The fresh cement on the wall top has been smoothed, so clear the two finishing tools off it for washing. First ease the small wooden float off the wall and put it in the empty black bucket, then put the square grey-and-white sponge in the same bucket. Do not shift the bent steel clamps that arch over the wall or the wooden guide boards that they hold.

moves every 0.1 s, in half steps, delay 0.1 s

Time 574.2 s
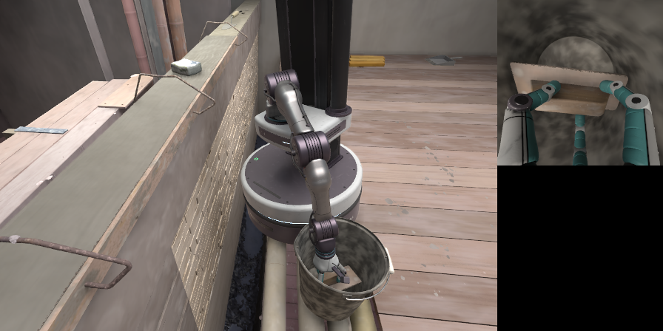C537 R561706366516598486402517508059t500464623i532518623m468518623e559592397

R608416519491500527500
R614398520486496527500
R620386526484492526500
R625382533486492527500
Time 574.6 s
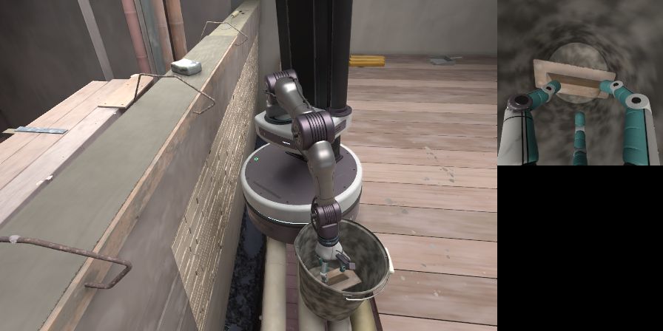C537 R561687366517597482402517500059t500464623i532518623m468518623e561570394

R629386538489492526500
R632400538489494526500
R632420540493496526500
R632442545498500527500
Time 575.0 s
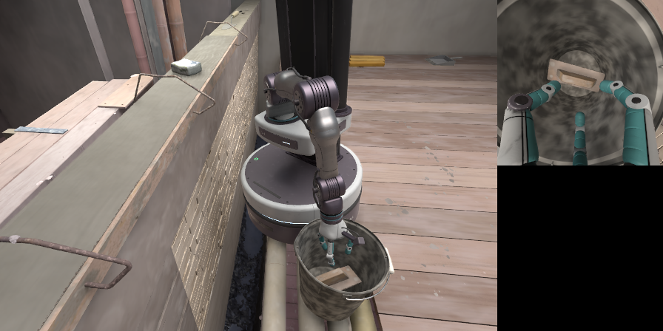C537 R561669367518596477402517490059t500464623i532518623m468518623e562555397

R633460548501502526500
R630478548
hold
hold
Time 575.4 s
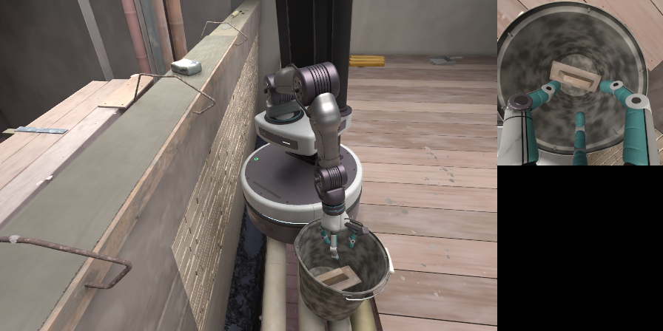C537 R562663366519595475402516487059t500464623i532518623m468518623e563548399

R618490541502508527500
hold
R626492546505508526500
hold
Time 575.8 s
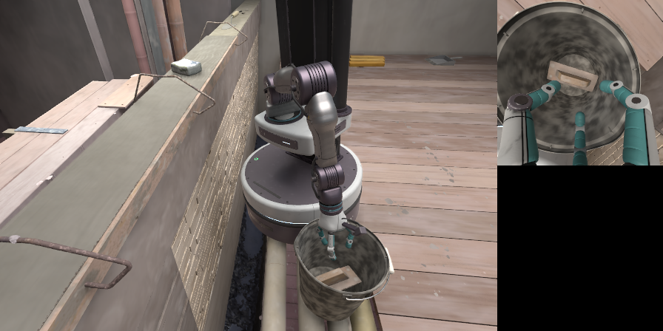C537 R560662366519595474402516487059t500464623i532518623m468518623e561547399

hold
hold
R634488546e547524500
R634472546e547510500
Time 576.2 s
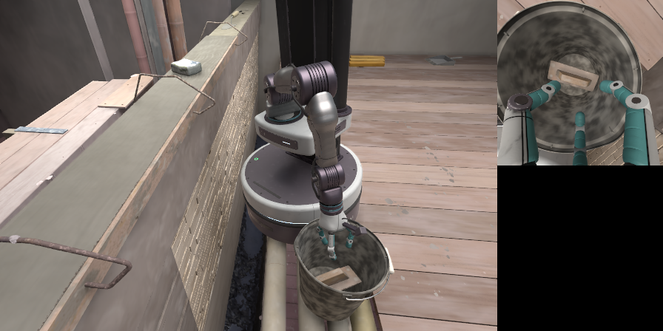C537 R560662366519595474402516487059t500464623i532518623m468518623e562547399

R633456548e546492502
R633446548e545482504
R634444549e543480503
R636448550e544482501
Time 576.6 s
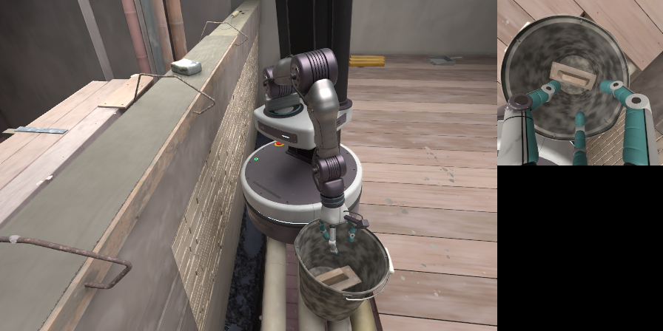C537 R559654365519595474402516487059t500464623i532518623m468518623e562541399

R637460552e542492497
R637478552e542508497
R637492555
hold
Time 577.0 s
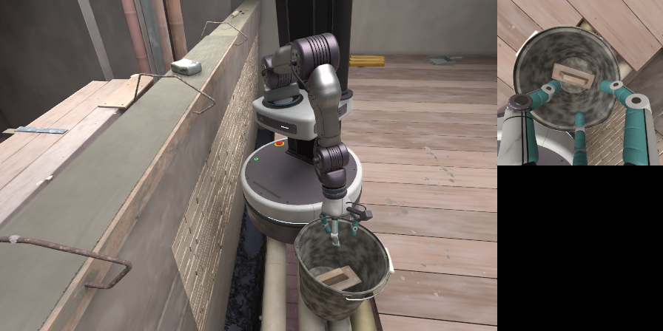C537 R559647365519594473402516487059t500464623i532518623m468518623e563533399

hold
hold
R625482557507508527500t500497500i502501500m498501500
R614466559507512527500t500486500i512507500m488507500
